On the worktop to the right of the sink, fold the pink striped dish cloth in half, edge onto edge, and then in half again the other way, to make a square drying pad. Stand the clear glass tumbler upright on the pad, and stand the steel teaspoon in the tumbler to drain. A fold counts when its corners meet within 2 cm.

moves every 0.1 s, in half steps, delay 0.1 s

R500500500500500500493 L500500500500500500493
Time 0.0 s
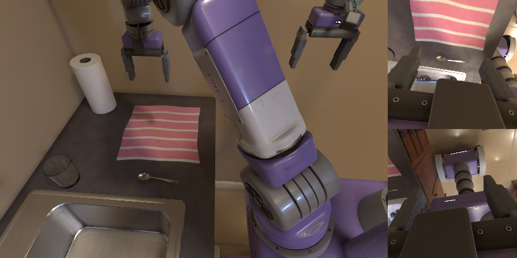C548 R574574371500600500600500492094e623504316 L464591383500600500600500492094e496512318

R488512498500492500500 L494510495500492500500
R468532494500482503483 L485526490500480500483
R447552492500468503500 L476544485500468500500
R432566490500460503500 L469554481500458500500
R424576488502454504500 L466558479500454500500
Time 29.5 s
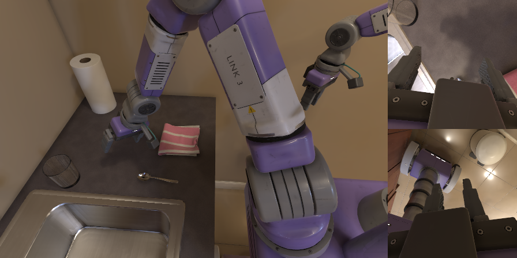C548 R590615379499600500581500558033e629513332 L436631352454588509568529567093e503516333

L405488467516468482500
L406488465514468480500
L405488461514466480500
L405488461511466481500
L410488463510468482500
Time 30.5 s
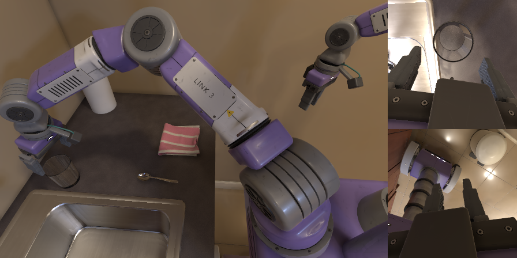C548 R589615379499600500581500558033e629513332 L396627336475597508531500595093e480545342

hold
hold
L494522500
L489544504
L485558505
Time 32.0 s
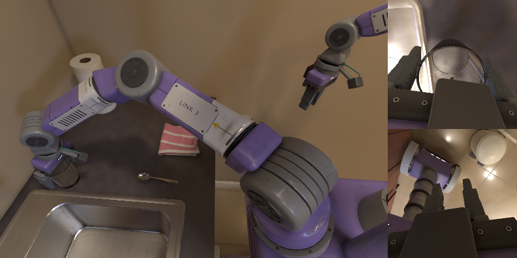C548 R590615380499600500581500558033e629513332 L389651338475597508531500595093e472564341

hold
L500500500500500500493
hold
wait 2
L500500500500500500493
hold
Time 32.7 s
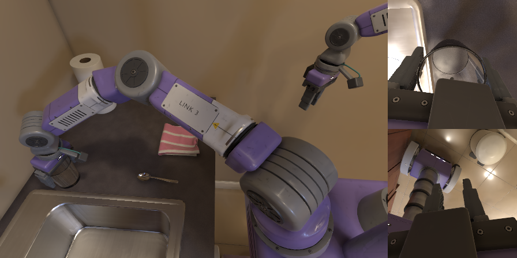C548 R590615380499600500581500558033e629513332 L389651338475597508531500595086e472564341

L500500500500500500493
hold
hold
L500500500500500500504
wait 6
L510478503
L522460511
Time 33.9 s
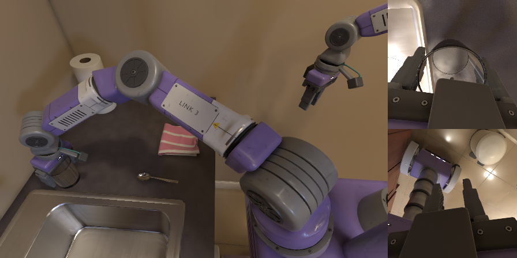C548 R590615380499600500581500558033e629513332 L390650338476597508531500595082e472564341

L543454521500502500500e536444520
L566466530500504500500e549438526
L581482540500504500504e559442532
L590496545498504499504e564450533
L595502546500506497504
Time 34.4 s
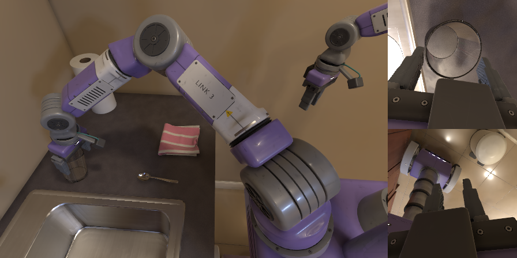C548 R590615379499600500581500558033e629513332 L405642346475596508533500594087e483550347

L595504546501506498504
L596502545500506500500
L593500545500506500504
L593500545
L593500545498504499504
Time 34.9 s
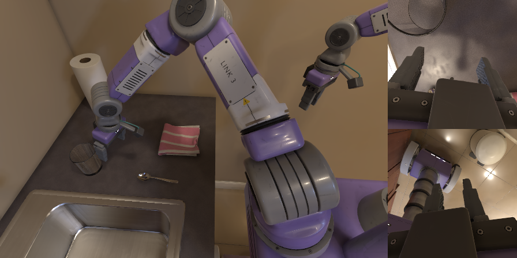C548 R590615380500600500581500558033e629513332 L430642358476596510538500592082e501538353

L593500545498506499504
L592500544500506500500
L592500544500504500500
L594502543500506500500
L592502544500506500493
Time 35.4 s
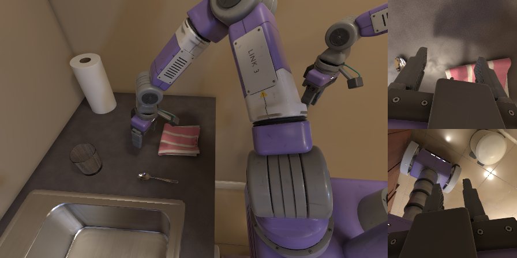C548 R590615380500600500581500558033e629513332 L456642370476597511542500591077e520532356

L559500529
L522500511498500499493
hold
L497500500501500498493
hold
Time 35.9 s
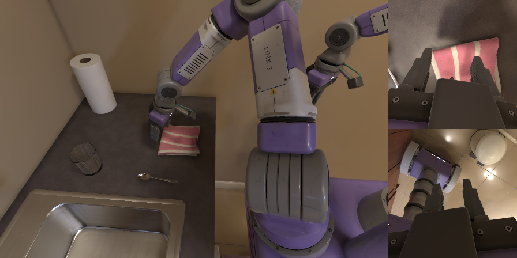C548 R589615380500600500581500558033e629513332 L466642375477597511544501590056e531531357

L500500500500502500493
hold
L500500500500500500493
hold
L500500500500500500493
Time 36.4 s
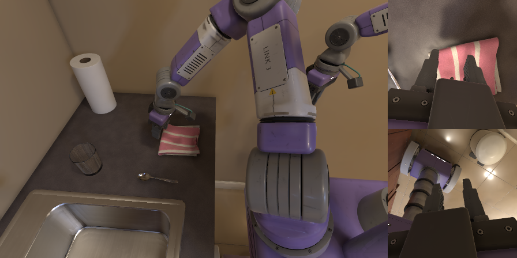C548 R590615380499600500581500558033e629513332 L466642375477597511544500590042e530531357

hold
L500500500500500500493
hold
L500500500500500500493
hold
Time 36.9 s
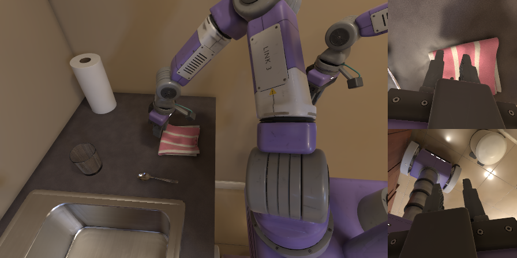C548 R590615380499600500581500558033e629513332 L466642375477597511544500590022e530531357

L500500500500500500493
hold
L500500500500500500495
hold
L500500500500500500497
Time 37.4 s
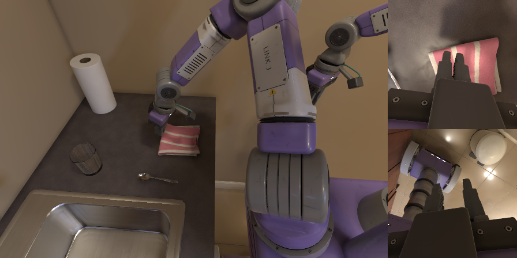C548 R590615380499600500581500558033e629513332 L466642375477597511544500590007e530531357

hold
L496500499500500500540
L479494490500500500540
L460488479500500500540
L438482468500500500540
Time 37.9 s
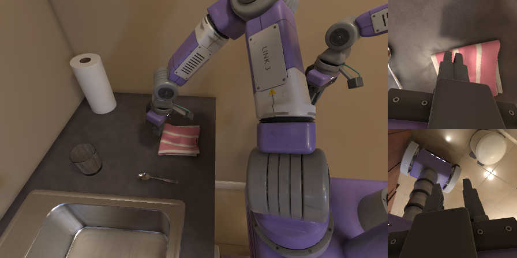C548 R590615380499600500581501558033e629513332 L463641374477597511544500590011e529531357

L423478461500498500540
L416476457500498500540
L416476457500498500540
L413476457500498500532
L414476459
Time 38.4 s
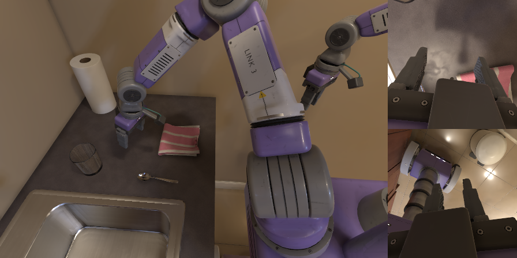C548 R590615380499600500581500558033e629513332 L442635363477597511543500590083e515531354

L416476457
L416476457
L417476459502498501500
L421478460
L438482468500498500500e454512480
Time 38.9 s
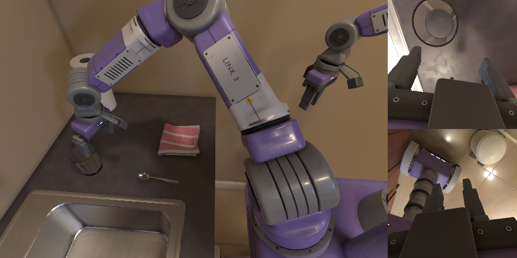C548 R590615380499600500581500558033e629513332 L419629351477597511542500591094e499534350

L456488478
L478494489
L494498498
hold
hold
L493522502
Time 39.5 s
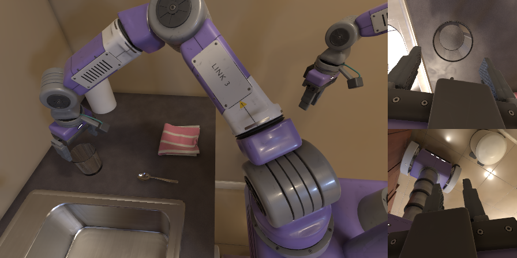C548 R590615380499600500581500558033e629513332 L411626347477597511542500591094e492537346

L486542507
L482558509
L482564509
L484566507
L486562507
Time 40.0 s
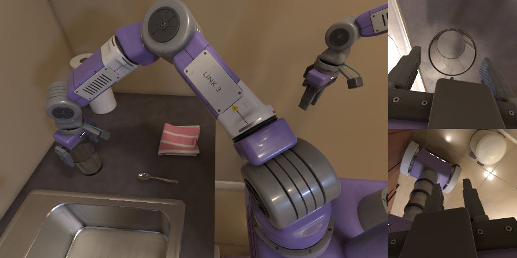C548 R590615380499600500581500558033e629513332 L408638349477597511542500591094e487545348

L488554505
L490544505
L495526503
hold
hold
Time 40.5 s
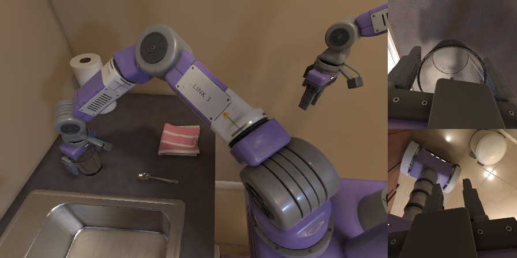C548 R590615380499600500581500558033e629513332 L405651350477597511541500591094e482555349

hold
L500500500500500500493
hold
hold
L500500500500500500493
hold
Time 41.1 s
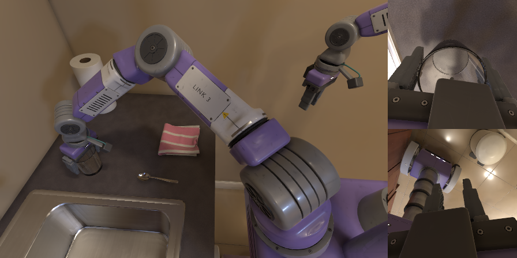C548 R590615380499600500581500558033e629513332 L405651350477597511541500591087e482555349

L500500500500500500493
hold
hold
L500500500500500500504
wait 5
L509478505
L522458511
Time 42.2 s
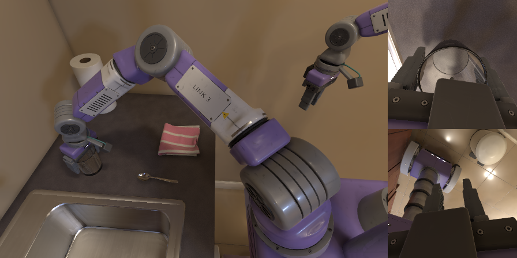C548 R590615380499600500581500558033e629513332 L405651350477597511541500591082e482555349

L547454522500502500500
L572464530500504500500
L588480535500506500500
L595492539500506500500
L597498540500506500500
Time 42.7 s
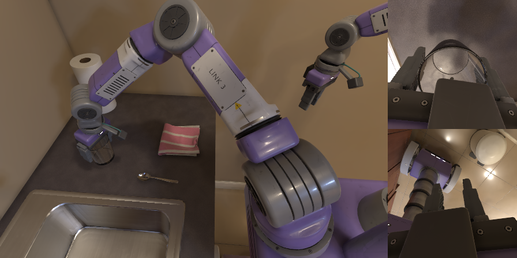C548 R590615380500600500581500558033e629513332 L419642357477597512544500590082e495543352

L598498542500506500500e563462506
L598500542498508499500e561466505
L598500542498508499500
L598498542500506500500
L598500542500506500500
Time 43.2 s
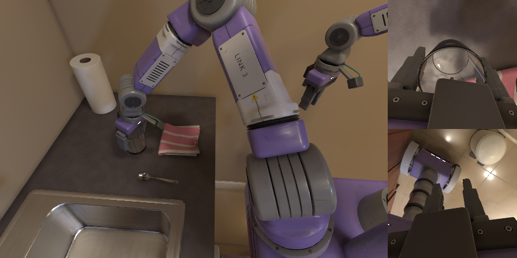C548 R590615380500600500581500558033e629513332 L446642368477597513550500587082e512533355

L597498540500506500500
L597498540501506498500
L597500540501506498500
L593504539500506500500
L573514531500506500500
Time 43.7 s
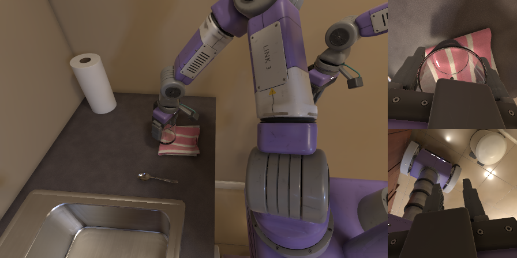C548 R590615380500600500581500558033e629513332 L472642379478597514554500584082e532529355

L550524521
L529532512
L518534507498500499512
L507522504e489508507
Le488498498
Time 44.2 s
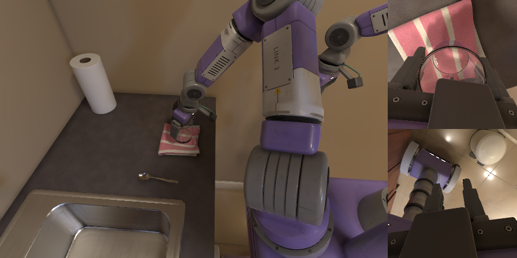C548 R589615380500600500581500558033e629513332 L485649384479597514556500583082e539533358

hold
hold
hold
hold
hold
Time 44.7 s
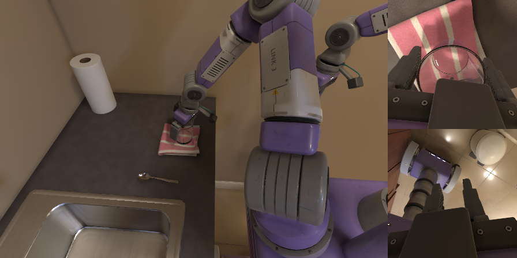C548 R590615380499600500581500558033e629513332 L485650384479597514556500583094e538532358

L504476495
L509452492
L515436492
L515434489
L510436488
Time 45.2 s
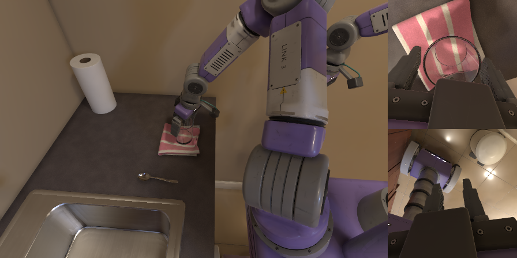C548 R590615380500600500581500558033e629513332 L487641383479597514557500583094e544528354

L506444484500504500472
L501464480496522502500
L497482476489542504460
L492492475486552504460
L491496471485554503460
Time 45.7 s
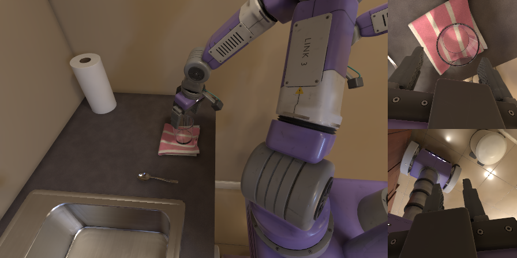C548 R590615379499600500581500558033e629513332 L488629378480597514569504572080e548520345

L490500468485554503468e456474478
L490500468487554502500e451474477
L490502468489554501500e456478478
L489502467489554501500e460484479
L490504468489552501500e458486478
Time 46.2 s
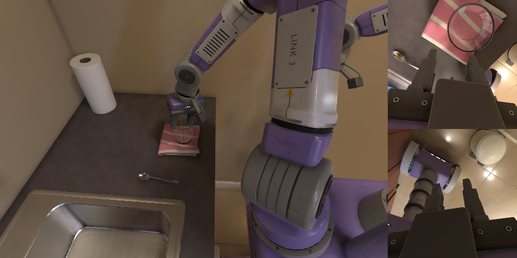C548 R590615380499600500581500558033e629513332 L486628370484598511595512528040e536513339

L490506468489552501500
L490508468489554501500
L489508467490554502500e475496492
L490510468492554501500e477498493
L490512468490554499500e472500492
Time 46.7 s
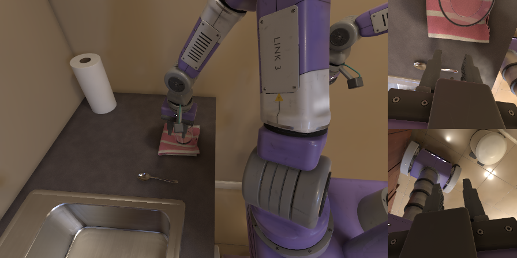C548 R590615380499600500581500558033e629513332 L483630361488599508597513478034e526510335

L490514468490554499500e471502494
L489514467493554499500e474502496
L489516470493556499500e472504499
L489518470493556499500e466506497
L488520471493556499500e466508497
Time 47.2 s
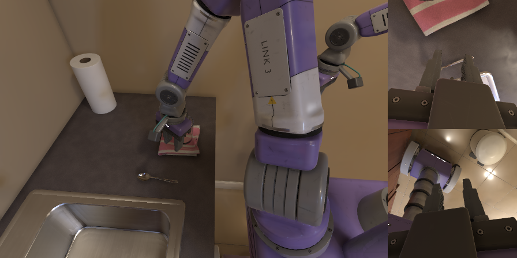C548 R590615380499600500581500558033e629513332 L480634353493600506573509432034e519511333

L486520470494554498500e464510496
L488522471494554498500e466510497
L489522470494556498500e463510497
L492526467495556496500e460512495
L493528462495554496500e455514491
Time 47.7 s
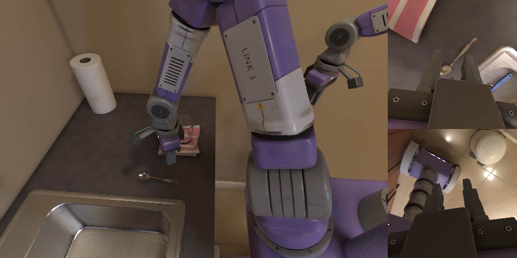C548 R590615380499600500581500558033e629513332 L477640344497600502530503405034e509513332

L494528464497550497500e457514489
L495524469497544497500e467512493
L497514482498528499500e483510499
Le494504500
hold
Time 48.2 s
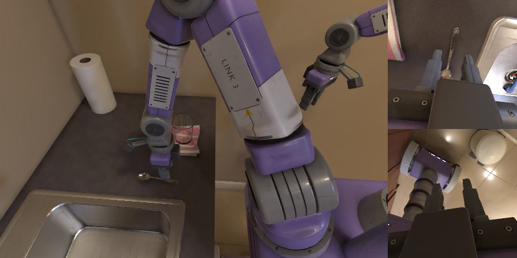C548 R590615379500600500581500558033e629513332 L475646336500600500489500401034e500517331

hold
L498520499500502500500
L497540500500504500500
L497552500500504500500
L497552500500504500500
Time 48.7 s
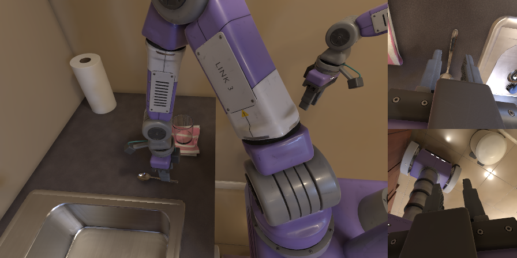C548 R590615380499600500581500558033e629513332 L475650336500600500487500401034e495520331

L498546499
L500536500
L500520500
hold
hold
